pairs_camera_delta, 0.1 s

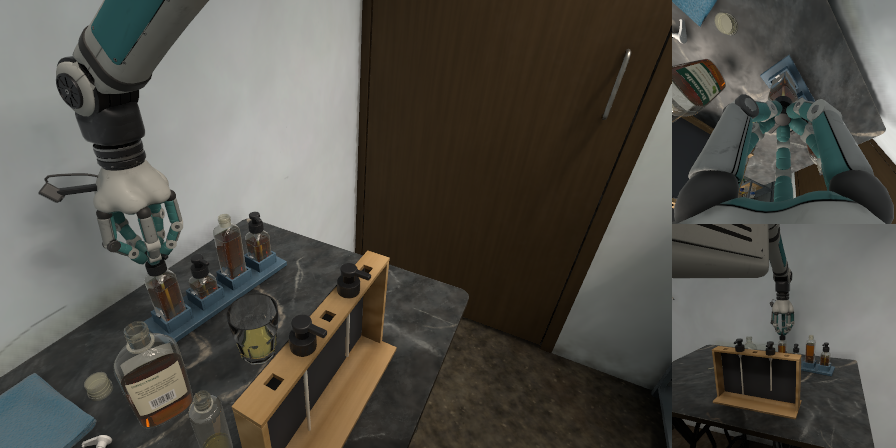R -294 41 600, 0 85 52, 57 -43 70, 17, tips 0 -18 146, 15 -2 146, 7 13 146, -10 12 147, -16 -8 147. Base. Camera 518, 0 -85 -53

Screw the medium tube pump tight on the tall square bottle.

position x=+0 y=+2 z=+1 rotation rx=+0.0 ry=+6.8 rz=+4.1 grip=-15 thumb thumb_x=+0 thumb_y=+4 thumb_z=-2 index index_x=-3 index_y=-4 index_z=-2 middle middle_x=+0 middle_y=-3 middle_z=-1 ring ring_x=+4 ring_y=-5 ring_z=-3 little little_x=+4 little_y=+6 little_z=-3 | base forward=+0 left=+0 turn_left=+0.0
